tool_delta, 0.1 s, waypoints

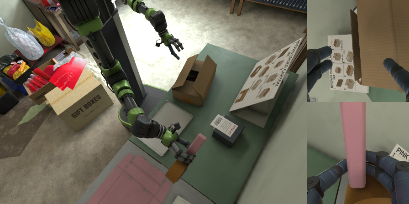R 25 778 221, 71 18 -68, -42 -66 -62, 15, tips 0 -17 145, 12 16 145, -12 14 146. L 20 804 840, 53 30 -79, -16 95 25, 80, tips 0 49 146, 12 -48 147, -12 -48 147. Base. Camera 1007, -14 84 53, 99 16 0

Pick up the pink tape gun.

R495500498505500534486t500529485i500475488m500474486 L500499500500500500501t500500500i500500500m500500500 B500500500
